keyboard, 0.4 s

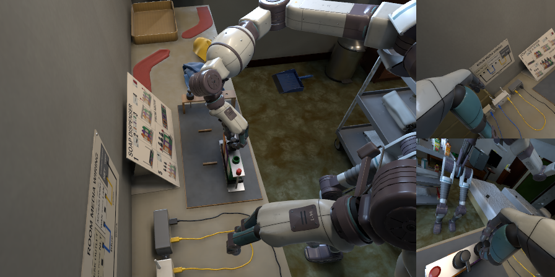R 93 865 632, 1 100 0, 74 -1 -68, 13, tips 21 40 153, 34 73 154, 9 74 154. L 122 541 164, 0 100 0, 100 0 -2, 119, tips 21 13 152, 30 -130 154, 6 -130 154. Base. Camera 1054, 0 81 59, 100 0 0

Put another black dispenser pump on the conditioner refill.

R> r1 e20 x13
